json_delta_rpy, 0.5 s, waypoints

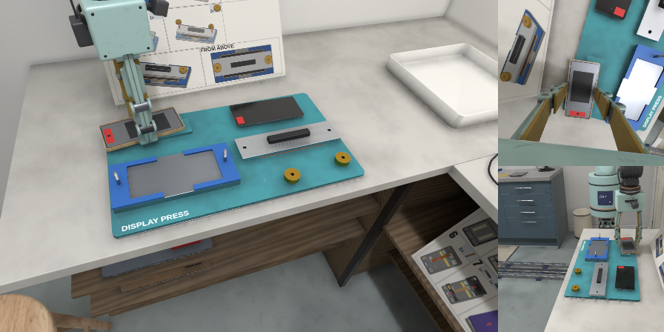R 945 166 41, 0 0 -100, 15 -99 0, 73. Base. Camera 971 -363 461, 25 62 -74, 95 -32 5

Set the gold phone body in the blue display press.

{"arm": {"position": {"x": 0.3, "y": 0.0, "z": 43.3}, "rotation": {"roll": 0.0, "pitch": -0.1, "yaw": 0.0}, "grip": 0.36}}
